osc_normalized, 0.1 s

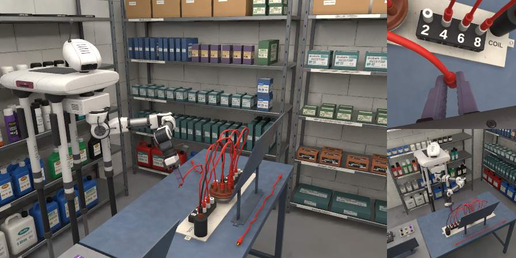R 805 -98 149, 44 -7 -89, 37 -90 25, 15. Base. Camera 1479 -1237 835, -45 84 -31, 88 47 -1

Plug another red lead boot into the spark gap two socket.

[0.040, 0.050, 0.005, 0.065, -0.060, -0.067, 0.99, 0.000, 0.000, 0.000]
